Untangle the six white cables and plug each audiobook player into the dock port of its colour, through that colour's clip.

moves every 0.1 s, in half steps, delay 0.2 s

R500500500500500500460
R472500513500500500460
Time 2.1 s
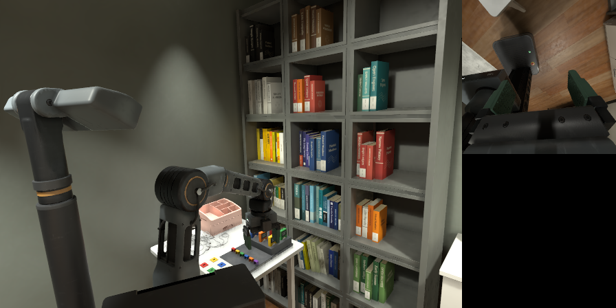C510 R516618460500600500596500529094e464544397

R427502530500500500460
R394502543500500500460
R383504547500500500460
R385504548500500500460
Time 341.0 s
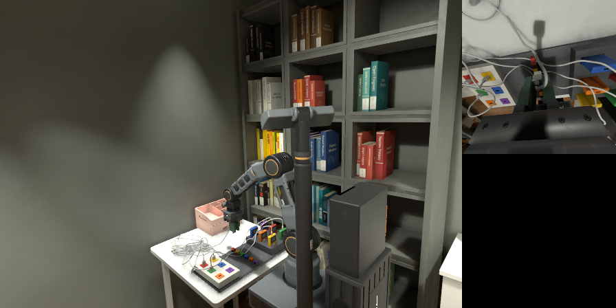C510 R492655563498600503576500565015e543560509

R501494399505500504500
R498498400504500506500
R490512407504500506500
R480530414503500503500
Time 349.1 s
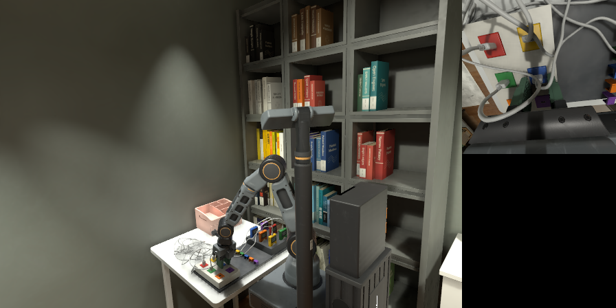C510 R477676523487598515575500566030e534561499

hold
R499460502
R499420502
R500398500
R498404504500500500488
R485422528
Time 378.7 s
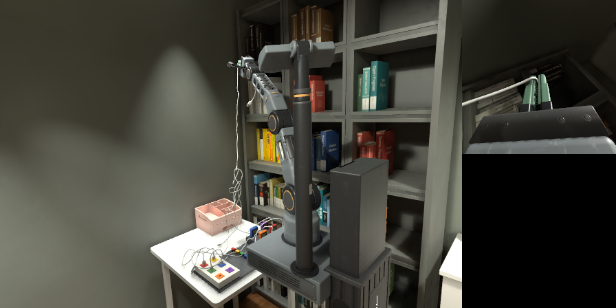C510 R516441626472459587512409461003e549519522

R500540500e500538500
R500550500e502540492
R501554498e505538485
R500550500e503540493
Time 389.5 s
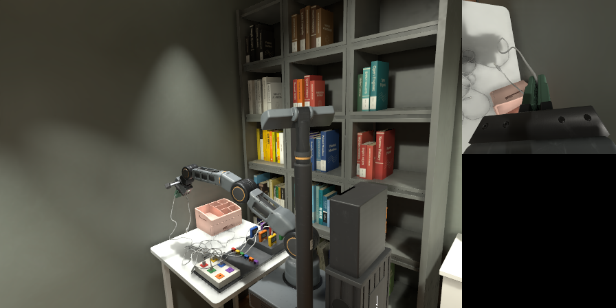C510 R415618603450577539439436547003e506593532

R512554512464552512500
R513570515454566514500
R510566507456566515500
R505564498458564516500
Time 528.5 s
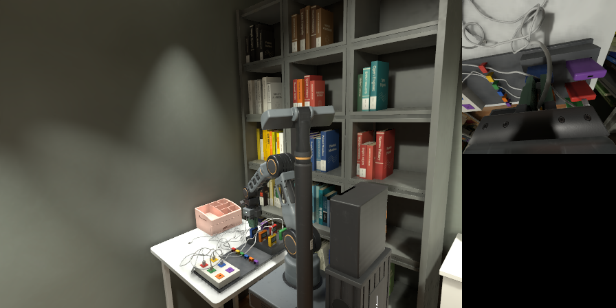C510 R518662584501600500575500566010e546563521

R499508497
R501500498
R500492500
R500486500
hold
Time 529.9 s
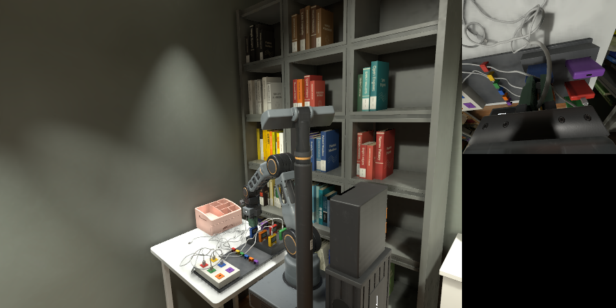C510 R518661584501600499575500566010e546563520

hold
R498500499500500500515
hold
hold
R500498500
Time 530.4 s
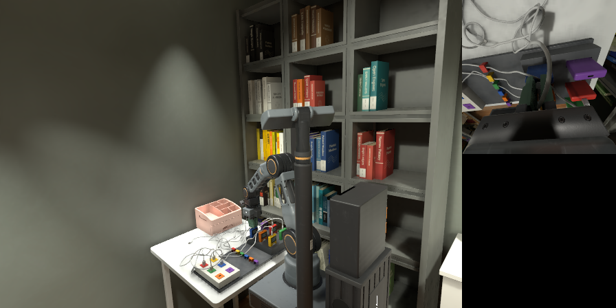C510 R518662584501600499575500566010e546563521

hold
hold
hold
hold
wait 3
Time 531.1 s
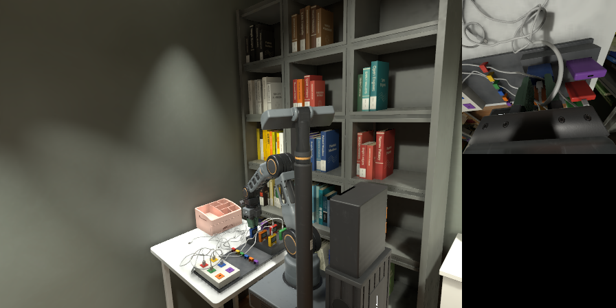C510 R518661584501600499575500566025e546563521

hold
R503472499
R503444497
R503426497
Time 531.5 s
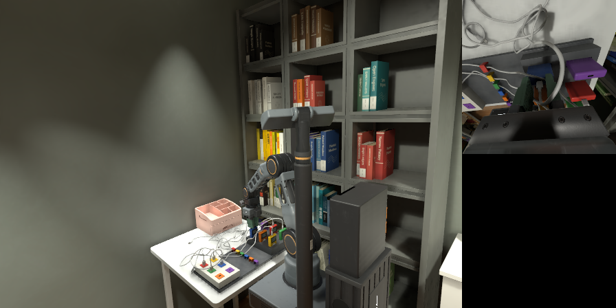C510 R518661584501600499575500566025e546563521

R503428499
R503430499
R503434497
R502458496
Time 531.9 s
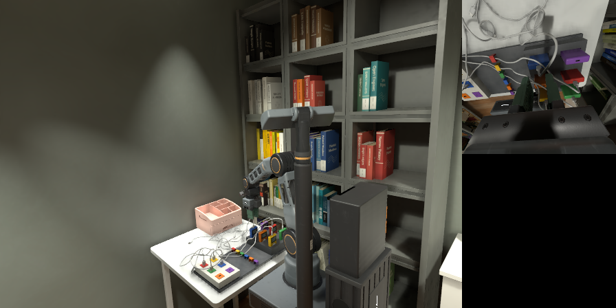C510 R518646583501600499575500566025e549561514

R500484500
hold
hold
hold
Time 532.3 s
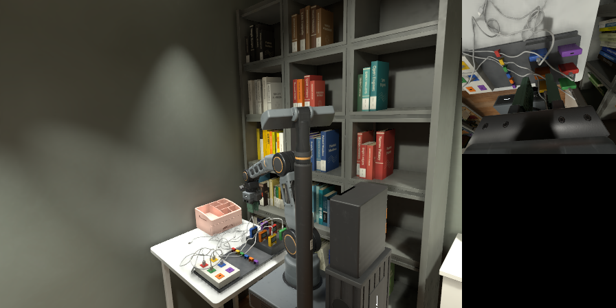C510 R519639583501600499575500566025e550559511

R465506504500524500505
R430510507500548500500
R415514507500574500500
R424518507502592501500
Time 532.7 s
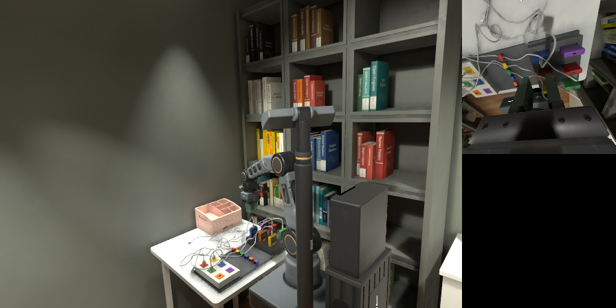C510 R514640583500600499582500558025e550560512

R437528504502602501500
R447544504502604501500
R460558501500606500500
R469568501500604500500
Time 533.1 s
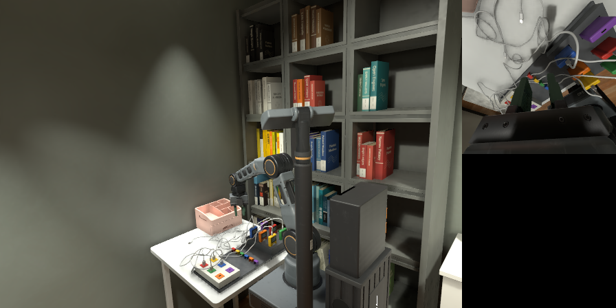C510 R499645584500600499600500497030e542563518

R473570501502590501500
R474572499502574501500
R477566498502544501500
R481558498
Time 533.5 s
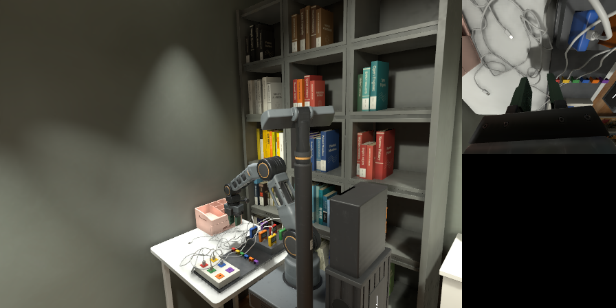C510 R493659585500600500575500434030e536567524

R487536499499502502500
R493518501
R497504501
R500502500
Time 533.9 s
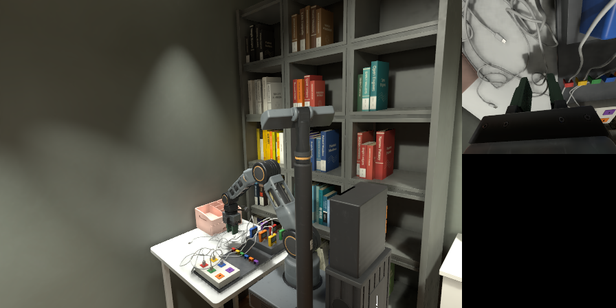C510 R489669584500600499566500425030e531571528

hold
hold
R502504505500500500540
R503508508
R504510511
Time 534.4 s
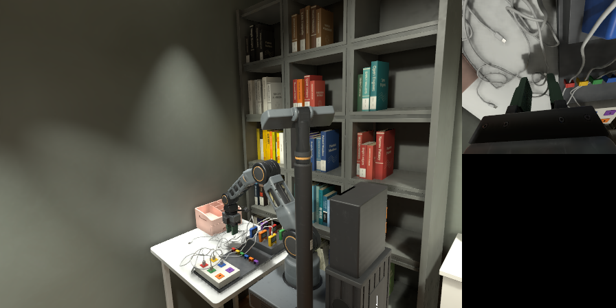C510 R489669584500600499566500425030e531572529

R502508510
R501508512
R501508512
R504508511
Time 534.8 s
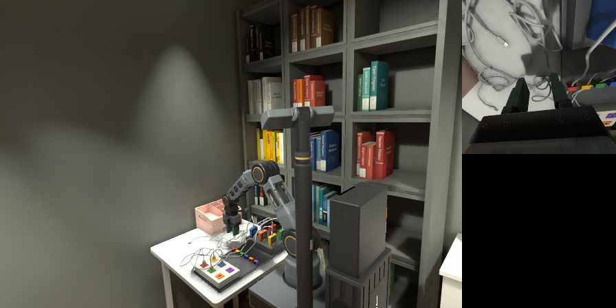C510 R489671586500600499566500425044e531573530

R505508509
hold
R501502503
hold
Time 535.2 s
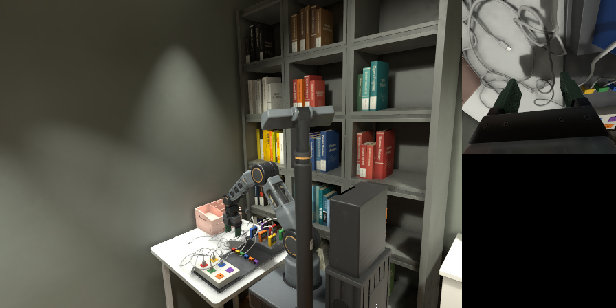C510 R490673589500600499566500425070e530574532

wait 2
R506498496496498505460
R512498492490494511460
R515496492487494514460
R515496492487494514500
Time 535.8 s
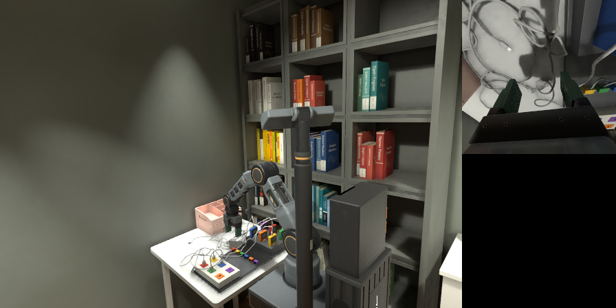C510 R490673588498600498566500425070e531574532

R515496492488492512500
R516498490488492512465
R516498490487494514500
R515496492488494512500
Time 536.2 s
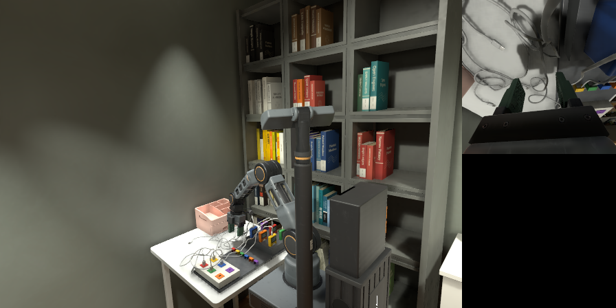C510 R494672587489599489570500429052e534573533

R511496496492496507500
hold
hold
hold
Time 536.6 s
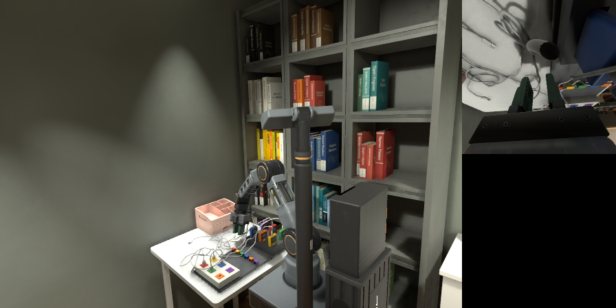C510 R496672585482597481573500432026e537573534

hold
R497516501493492506494
R497530503489488510500
R498538504492490507500
R500530500
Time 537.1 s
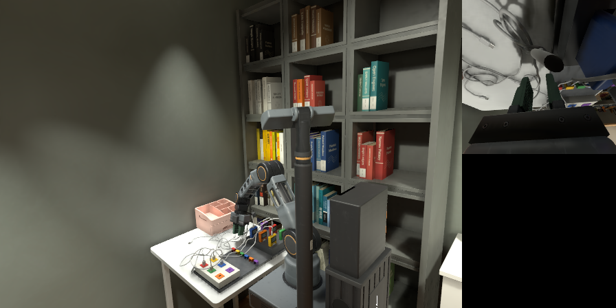C510 R496674585480595477575500434026e537574535

hold
R500506500
hold
R500500500500500500494
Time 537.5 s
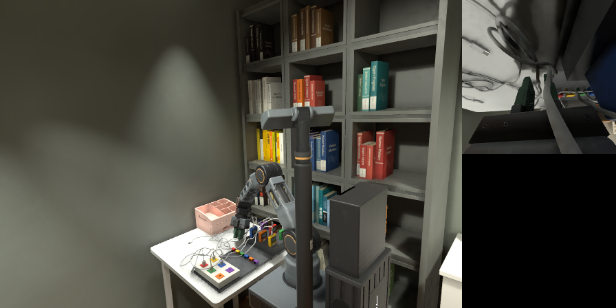C510 R496679586479594475577500436020e535577539

hold
R500500500500500500495
hold
R500500500500500500497
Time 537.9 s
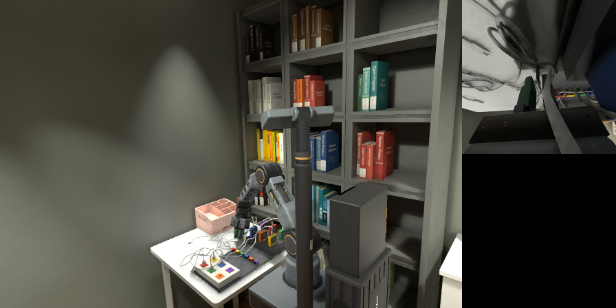C510 R496679585479594475577500436010e535578539

hold
R500498500500500500497
hold
R500500500
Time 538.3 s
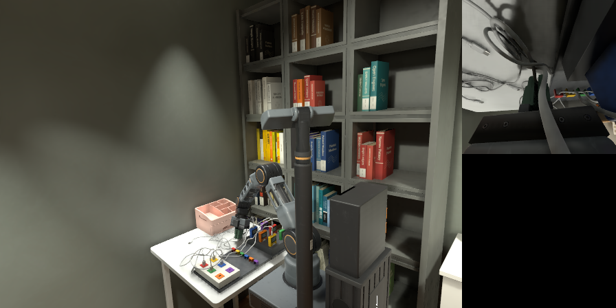C510 R496679585479594475577500436003e535578539

R500500500500500500504
hold
hold
hold
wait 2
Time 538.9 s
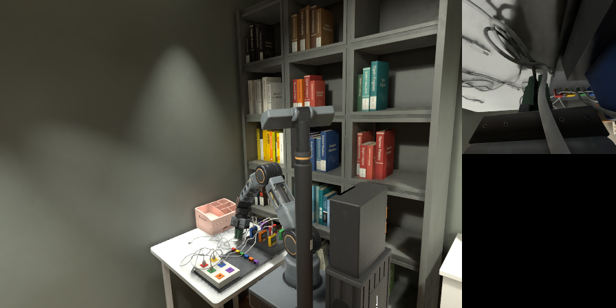C510 R496679585479594475577500436003e535577539

R487494490
R474488479
R469482472
R471478473
R474470475
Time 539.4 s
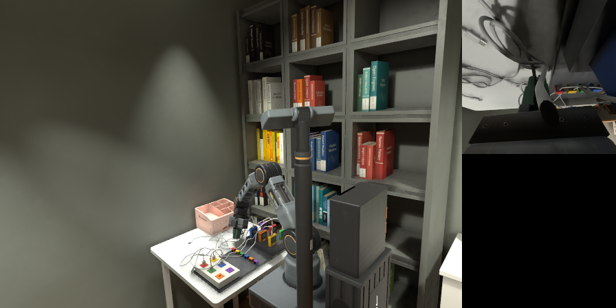C510 R493677583479595475577500436003e535577538

R476464476
R477460478
R479460479
R486474487
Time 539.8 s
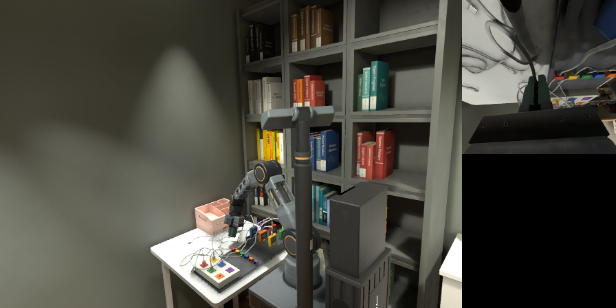C510 R487671577479595475577500436003e534573533

hold
R500500500
hold
hold
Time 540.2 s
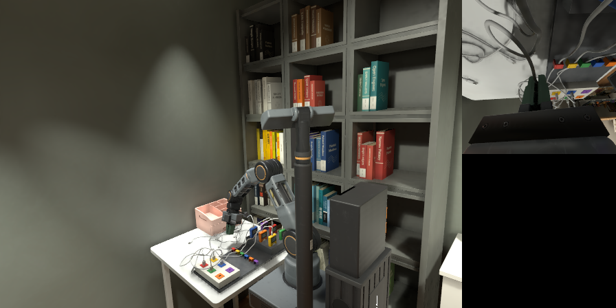C510 R485666575479594475577500436003e534571529

hold
R500496500
R501478494
R500458487
R499448479
R499446479
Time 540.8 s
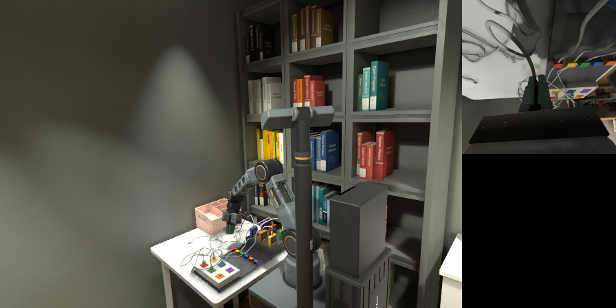C510 R485665575479594475577500436003e535570528

R499446479
R499446482
R499448482
R499452484
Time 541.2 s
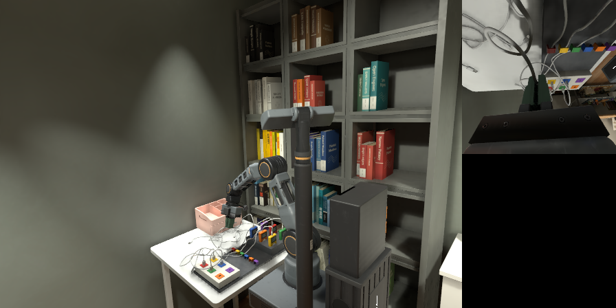C510 R485653571479594475577500436003e538566522

R499468488
hold
hold
hold
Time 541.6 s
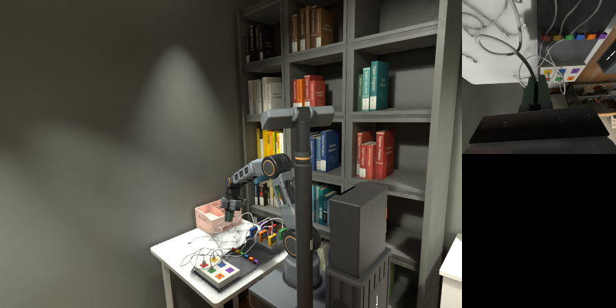C510 R485644567479595475577500436003e541563517

hold
hold
hold
hold
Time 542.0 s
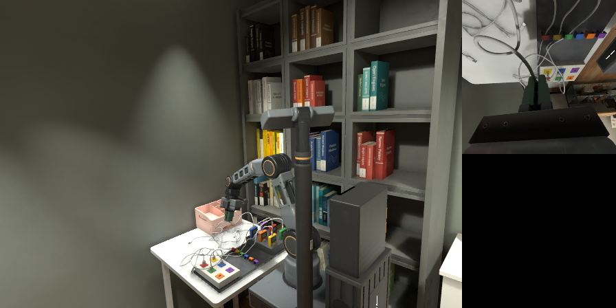C510 R485644567479594475577500436003e541563517

hold
hold
R501500494
R506502468
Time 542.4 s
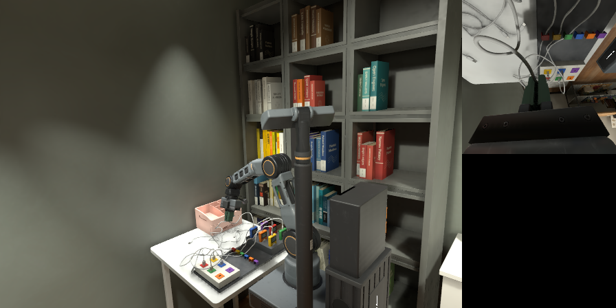C510 R485644567479594475577500436003e541563517

R512504437
R515504421506500496500
R517508420511500490500
R525516428515500487500
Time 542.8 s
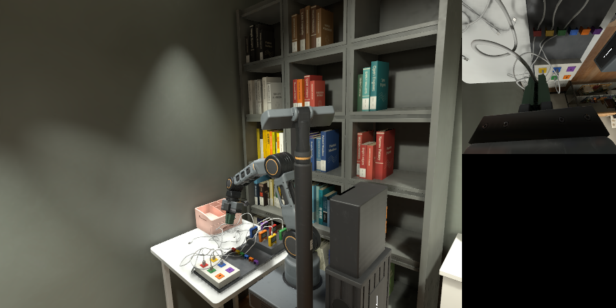C510 R486645559479595475577500436003e543561512

R532524436516500485500
R538534443516500485500
R542540447515500487500
R547546451515500487500
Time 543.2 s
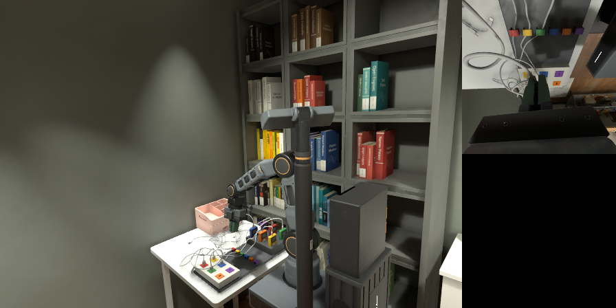C510 R492649544488598486577500436003e550558501

R546548457516498485500
R540556475516498485500
R536566493515500487500
R532572506511500490500
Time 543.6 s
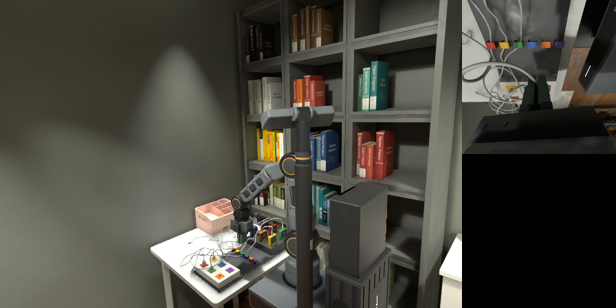C510 R501659535498600497578500437003e555557495

R531568514507500494500
R529550522503498499500
R528532531499496502500
R524520538497494503500
